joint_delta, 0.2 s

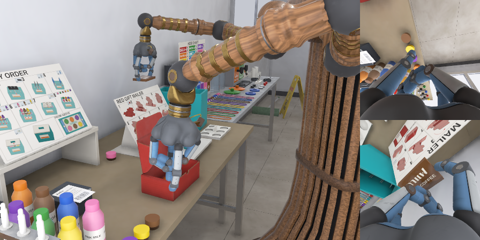R joints 83 96 -84 91 93 -94 42, 607 -668 1090, 5 -4 -100, 84 -55 6, 0, tips 0 36 115, 62 0 180, 0 -6 140, -63 0 180. L joints 59 108 -108 120 91 -61 56, 615 294 960, 12 -1 -99, -99 5 -12, 0, tips 0 -35 115, 30 0 190, 0 7 139, -47 0 179. Torso joints 300. Base. Camera 744 1129 1377, -17 -94 -29, -98 18 0

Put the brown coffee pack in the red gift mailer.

R529497510593514495559500t500499507i495500499m500496494r506500499 L500500500499501500499500t500501505i507500501m500507490r499500501 T499 B500500500
